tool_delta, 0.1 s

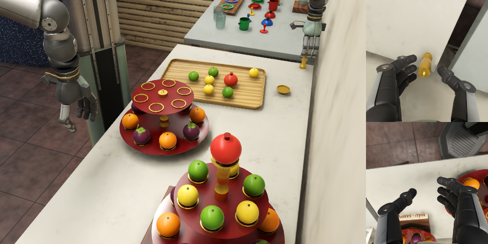R -296 600 745, 0 100 1, 37 0 93, 44, tips 0 -31 145, 23 29 146, 0 30 146, -23 29 146. L 552 707 1367, -2 100 -9, 11 9 99, 44, tips 0 32 145, 23 -30 147, 0 -30 147, -23 -30 147. Base. Camera 1585, 0 63 78, 100 0 0

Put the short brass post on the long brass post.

R500500500500500500501t500500500i500500500m500500500r500500500 L501500508500500500501t500500500i500499500m500500500r500500500 B500500500
